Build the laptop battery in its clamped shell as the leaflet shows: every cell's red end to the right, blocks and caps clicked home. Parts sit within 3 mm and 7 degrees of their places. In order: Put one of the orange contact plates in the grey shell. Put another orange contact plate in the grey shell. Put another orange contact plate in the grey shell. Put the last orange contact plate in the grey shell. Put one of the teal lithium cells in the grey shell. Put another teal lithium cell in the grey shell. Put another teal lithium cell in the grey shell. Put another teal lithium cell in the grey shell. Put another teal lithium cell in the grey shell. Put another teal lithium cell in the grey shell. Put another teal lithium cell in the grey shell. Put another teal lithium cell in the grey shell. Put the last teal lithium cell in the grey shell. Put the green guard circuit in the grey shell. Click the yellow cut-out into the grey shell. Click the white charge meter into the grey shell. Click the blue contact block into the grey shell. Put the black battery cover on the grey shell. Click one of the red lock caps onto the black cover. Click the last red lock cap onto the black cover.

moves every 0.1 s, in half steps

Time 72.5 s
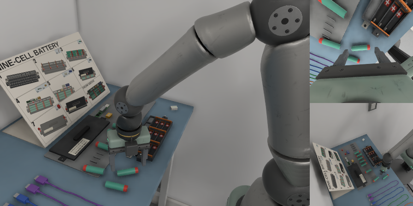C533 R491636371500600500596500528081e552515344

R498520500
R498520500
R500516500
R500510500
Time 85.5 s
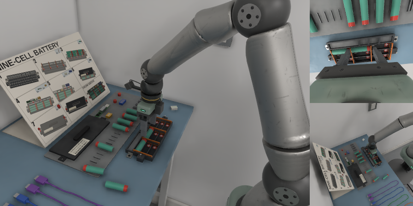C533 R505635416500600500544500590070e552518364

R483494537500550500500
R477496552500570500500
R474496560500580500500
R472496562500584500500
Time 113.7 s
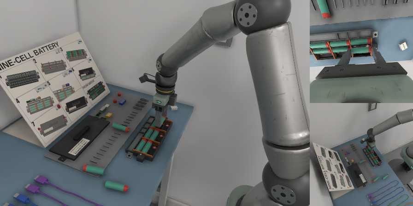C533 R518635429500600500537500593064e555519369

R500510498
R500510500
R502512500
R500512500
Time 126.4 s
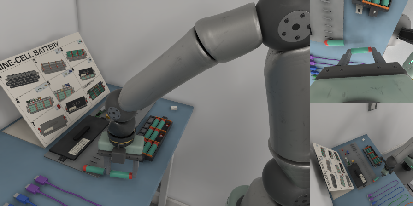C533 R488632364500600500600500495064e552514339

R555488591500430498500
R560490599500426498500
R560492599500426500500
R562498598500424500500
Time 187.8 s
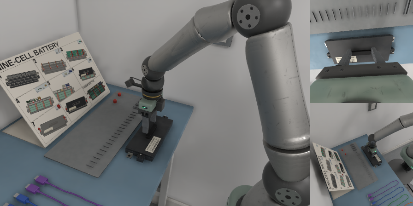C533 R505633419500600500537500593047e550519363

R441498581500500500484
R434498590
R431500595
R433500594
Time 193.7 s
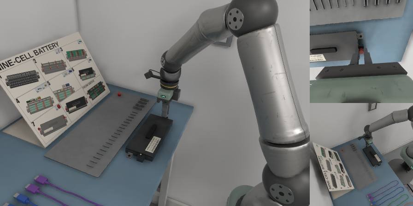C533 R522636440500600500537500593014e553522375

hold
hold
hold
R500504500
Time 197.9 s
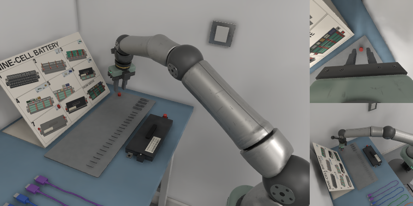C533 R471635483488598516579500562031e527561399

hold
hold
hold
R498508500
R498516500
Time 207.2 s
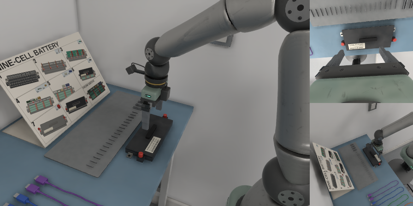C533 R508615406500600500537500593110e565511351

hold
hold
hold
hold
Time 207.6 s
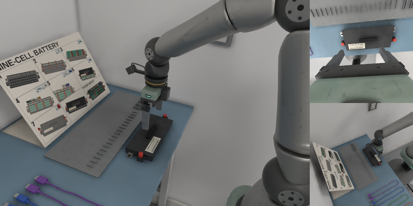C533 R508615406500600501537500593110e565511351

done
